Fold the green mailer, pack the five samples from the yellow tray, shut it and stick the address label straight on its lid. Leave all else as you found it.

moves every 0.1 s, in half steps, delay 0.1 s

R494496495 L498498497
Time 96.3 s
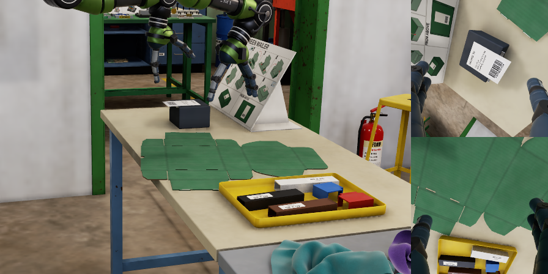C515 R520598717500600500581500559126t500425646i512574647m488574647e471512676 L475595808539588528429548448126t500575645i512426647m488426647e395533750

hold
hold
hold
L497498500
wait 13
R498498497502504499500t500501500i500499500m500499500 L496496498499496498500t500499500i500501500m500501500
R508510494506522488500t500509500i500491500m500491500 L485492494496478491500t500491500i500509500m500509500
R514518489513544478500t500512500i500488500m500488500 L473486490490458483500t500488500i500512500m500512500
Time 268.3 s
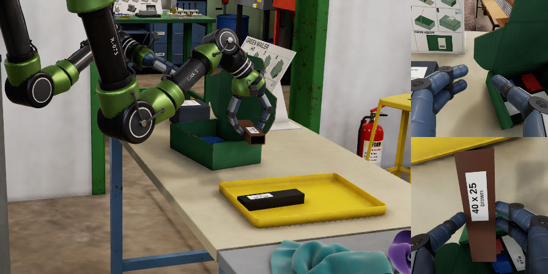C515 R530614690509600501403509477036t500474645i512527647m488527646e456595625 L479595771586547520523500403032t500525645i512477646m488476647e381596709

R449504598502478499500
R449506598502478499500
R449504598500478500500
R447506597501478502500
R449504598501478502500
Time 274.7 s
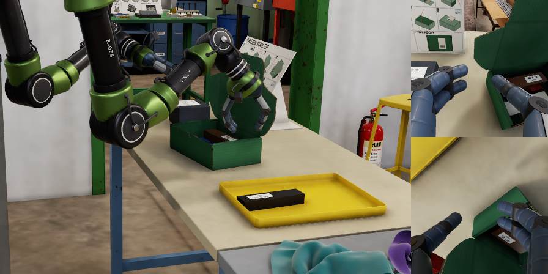C515 R529612683509597521402505521048t500467645i512532647m488532647e453597619 L479595771586547520523499403032t500525645i512477646m488476647e381596709

R527508370508562507500
R526510371508562507500
R526510371506564505500
R526512371505564506500
R525510369504566505500
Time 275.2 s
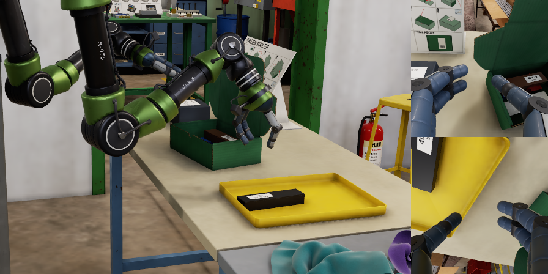C515 R536614652515596522426496567048t500467645i512532647m488532647e449598610 L479595771586547520523500403032t500525645i512477646m488476647e381596709

R525510369504566505500
R518508394502556503500
R511506437501534502500
R504502475
hold
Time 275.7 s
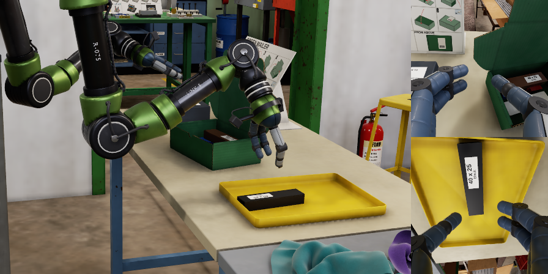C515 R540616630520596518457492590048t500467645i512532647m488532647e449598608 L479595771586547520523500403032t500525645i512477646m488476647e381596709

hold
hold
hold
hold
R498498501
hold
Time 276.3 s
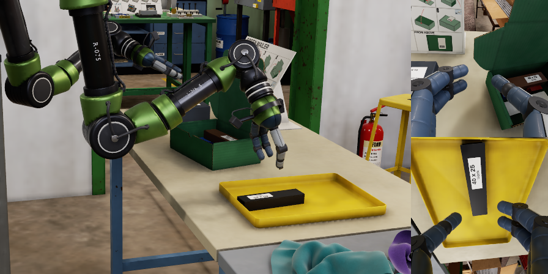C515 R540616630520596517458493591048t500467645i512532647m488532647e449598608 L479595771586547520523500403032t500525645i512477646m488476647e381596709

hold
hold
R499536498t500498500i500502500m500502500
R499574498
R497598500i500501500
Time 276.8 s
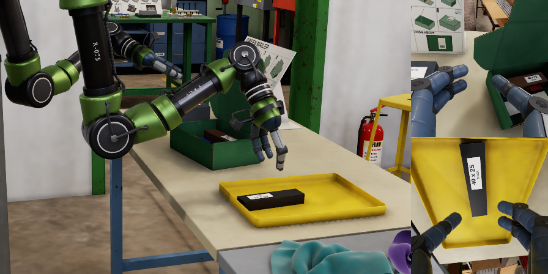C515 R541622630520596517458493591050t500466645i512533647m488533647e447599608 L479595771586547520523500403032t500525645i512477646m488476647e381596709

R497596500
R497578500
R497560500
R499542498
R499530498
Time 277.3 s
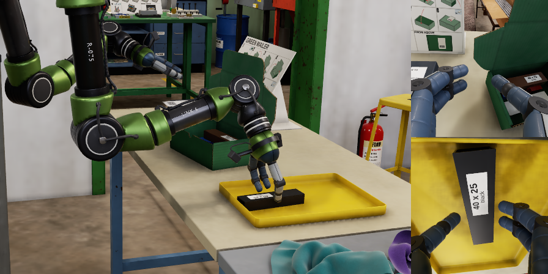C515 R540639630520596517458493591051t500465645i512533647m488534647e443599606 L479595771586547520523500403032t500525645i512477646m488476647e381596709

R499516498
R497506500500502500500
hold
hold
hold
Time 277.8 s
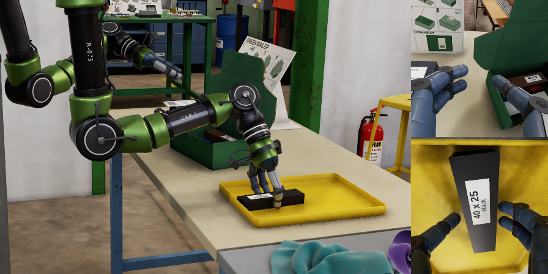C515 R540641630520596517459493591051t500465645i512533647m488534647e442599606 L479595771586547520523500403032t500525645i512477646m488476647e381596709

Rt500505500i500495500m500495500
hold
Rt500505500i500494500m500495500
R499500498t500505500i500494500m500495500
Rt500505500i500494500m500495500
Rt500505500i500494500m500495500
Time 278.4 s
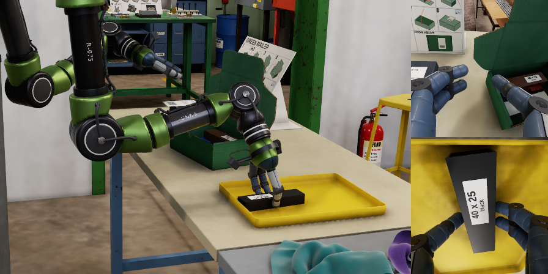C515 R540641630520596517459493591037t500472646i512526647m488527647e442599606 L479595771586547520523500403032t500525645i512477646m488476647e381596709

Rt500502499i500497499m500498499
Rt500506498i500495498m500495499
Rt500510497i500492497m500492498
Rt500511497i500491498
Rt500511497i500491498m500492498
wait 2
R500482500
R500462500
R500436500
R500420500500498500500
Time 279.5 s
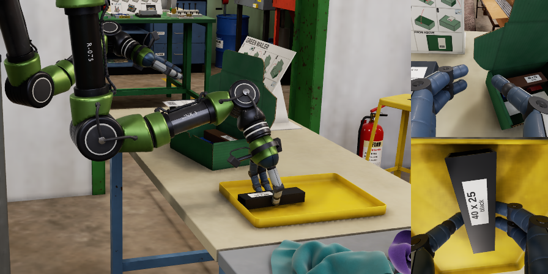C515 R540638630520596517459493591036t500473645i512525647m488526647e443599606 L479595771586547520523500403032t500525645i512477646m488476647e381596709

R498410504500494500500
R497410512500488500500
R496422528500478500500
R494440542500468500500
R493462558500456500500
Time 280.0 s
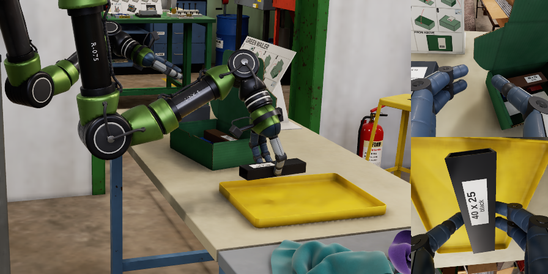C515 R540619633519596519451493587036t500473645i512525647m488526647e448598608 L479595771586547520523500403032t500525645i512477646m488476647e381596709

R493478568500448500500
R492488573500444500500
R490492577503442500500
R490494577503440500500
R490494577503440500500
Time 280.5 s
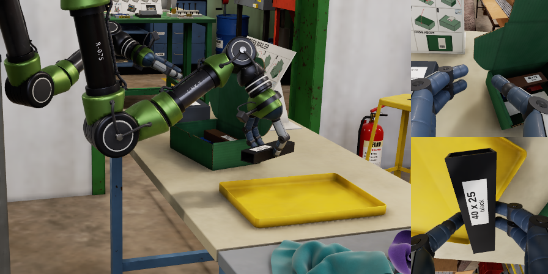C515 R538615649510597524421493561036t500473645i512525647m488526647e451598611 L479595771586547520523500403032t500525645i512477646m488476647e381596709

R492494576502440499500
R490492577502440499500
R490492577502440499500
R490492577502442499500
R489494578502444499500
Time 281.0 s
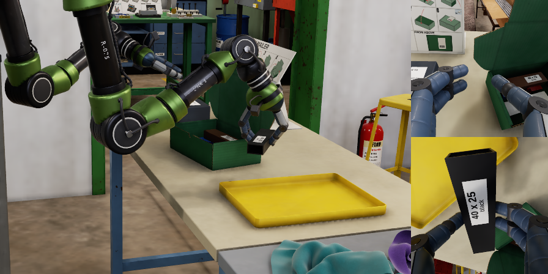C515 R536614667498596526402492519036t500473645i512525647m488526647e455597615 L479595771586547520523500403032t500525645i512477646m488476647e381596709

R485494581503446500500
R475496584501452502500
R467498587501460502500
R458502591502468499500
R451504594502474499500
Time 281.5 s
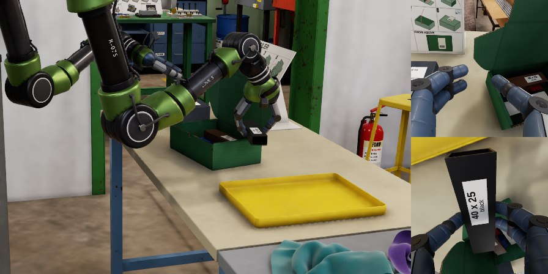C515 R532614685488596523402492482036t500473645i512525647m488526647e459595622 L479595771586547520523500403032t500525645i512477646m488476647e381596709

R445504596502476499500
R442504596502478499500
R442506596501478502500
R443506595501478502500
R445504596501478502500
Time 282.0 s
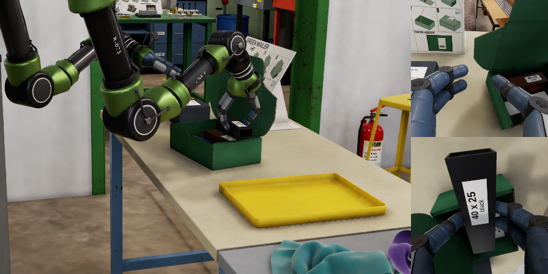C515 R521615704485596521406492466036t500473645i512525647m488526647e459594628 L479595771586547520523500403032t500525645i512477646m488476647e381596709

R445504596502478499500
R445504596502480499500
R445504591502480499500
R461502562
R480500530
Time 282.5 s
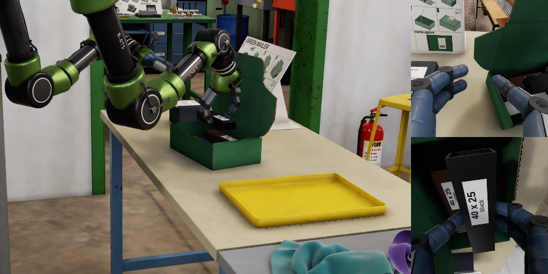C515 R509617726481596518413492451036t500473645i512525647m488526647e460590638 L479595771586547520523500403032t500525645i512477646m488476647e381596709

R495498506501498502500
hold
hold
R494510492496500511500
R489522488488500521500
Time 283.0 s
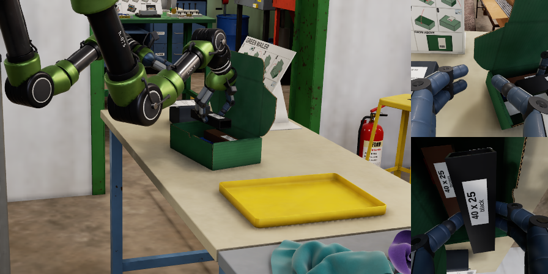C515 R506617730480596518415492448036t500473645i512525647m488526647e460589641 L479595771586547520523500403032t500525645i512477646m488476647e381596709

R486536488485500524500
R487546490487500520500
R490552490
R491554492
R494548492
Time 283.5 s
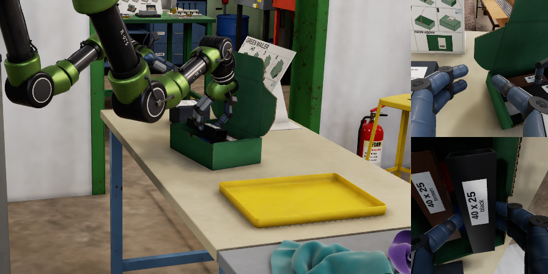C515 R504625728467594510417476450036t500473645i512525647m488526647e462588642 L479595771586547520523499403032t500525645i512477646m488476647e381596709

R496538495
R499528498
R499524498
R499518498
hold
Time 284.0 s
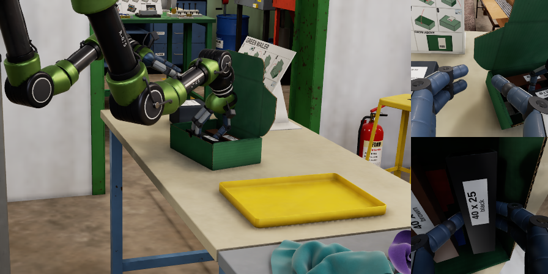C515 R503633728467594510417476450035t500474645i512525647m488526647e461589641 L478595771586547520523500403032t500525645i512477646m488476647e381596709

hold
hold
Rt500505499i500495499m500495499
Rt500501500i500499500m500499500
Rt500498500i500501500m500501500
Rt500497500i500503500m500503500
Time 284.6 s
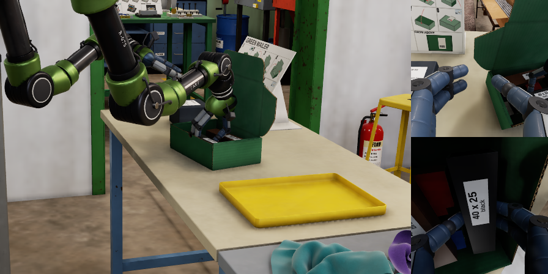C515 R503634728467594510417476450037t500473645i512527647m488528647e461589641 L479595771586547520523500403032t500525645i512477646m488476647e381596709

Rt500496500i500504500m500504500
Rt500496500
Ri500503500
Rt500497500
Ri500503500
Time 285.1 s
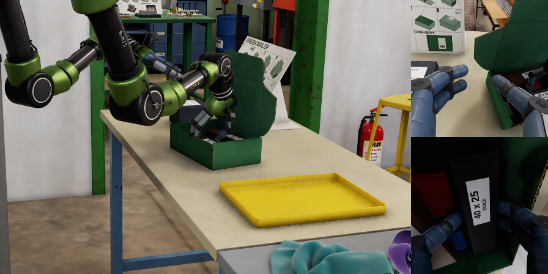C515 R503635728467594510417476450045t500468645i512529647m488531647e461589640 L479595771586547520523500403032t500525645i512477646m488476647e381596709

Ri500504500
Rt500501500
Rt500501500
hold
hold
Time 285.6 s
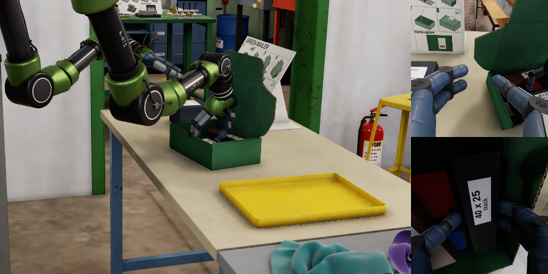C515 R503635728467594510417476450047t500468645i512531647m488532647e461589641 L479595771586547520523500403032t500525645i512477646m488476647e381596709

R500490497t500501500
R500476497
R502456499502500499500
R503442500505500494500
R504424499510500483500t500499500
R503406498517500472500i500500499
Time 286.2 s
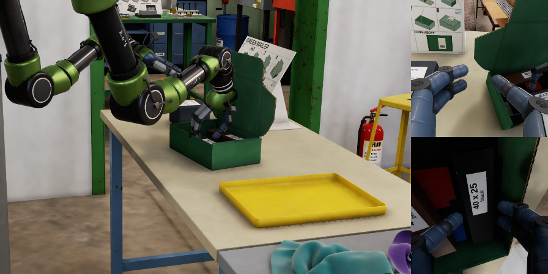C515 R503629728468594511417478449047t500469645i512533647m488532647e461589641 L479595771586547520523500403032t500525645i512477646m488476647e381596709

R498388491521498462500t500499501i500499500
R491378482524498452500t500499501
R490374477523498448500
R497374480520500447500
R512376493517502450500
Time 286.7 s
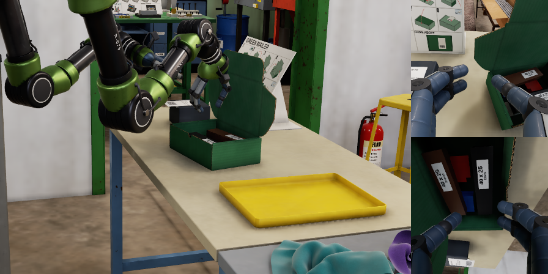C515 R504602726500596527416515448048t500467646i512532647m488532647e453593634 L478595771586547520523500403032t500525645i512477646m488476647e381596709

R530380510512504453500
R545386524508508457500
R557390533503510458500
R563392538502512459500
R564394539498514461500
